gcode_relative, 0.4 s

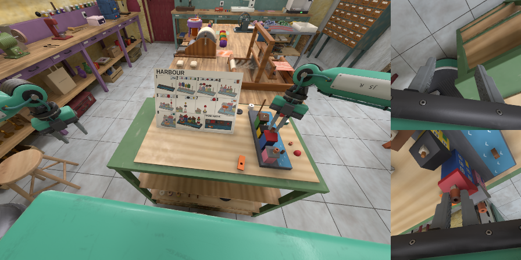R 527 -263 149, -30 17 -94, -48 -87 -1, 15. L 394 556 123, 1 0 -100, 77 -63 0, 59. Base. Camera 131 11 555, 64 9 -76, 14 -99 0

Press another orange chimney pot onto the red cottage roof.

T1 G91 G1 X0.2 Y-0.2 Z-4.0 A0.0 B0.0 C0.0 S26.9
